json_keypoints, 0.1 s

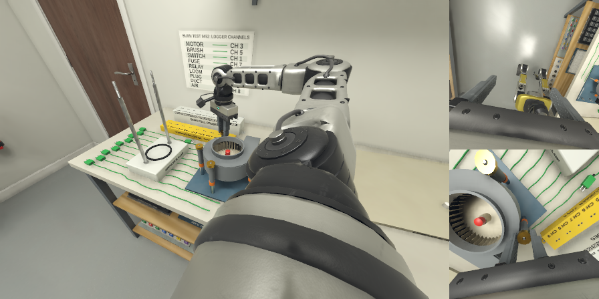R 303 -582 155, 0 0 -100, 87 -49 0, 26. L 300 164 442, 0 0 -100, 0 -100 0, 110. Base. Head -66 38. Camera 75 -79 493, 32 -72 -61, -91 -41 0
{"right": {"points": [303.2, -582.0, 275.1, 283.5, -570.4, 155.1, 323.3, -592.8, 155.1]}, "left": {"points": [299.8, 164.5, 562.2, 299.8, 99.4, 442.2, 299.7, 229.4, 442.1]}, "base": [0.0, 0.0, 0.000], "head": [-1.153, 0.662]}

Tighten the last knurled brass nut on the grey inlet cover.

{"right": {"points": [302.4, -582.0, 275.2, 292.2, -565.9, 155.2, 312.4, -597.9, 155.2]}, "left": {"points": [299.4, 164.5, 562.3, 299.5, 99.4, 442.4, 299.4, 229.4, 442.2]}, "base": [-0.1, 0.0, 0.000], "head": [-1.152, 0.662]}
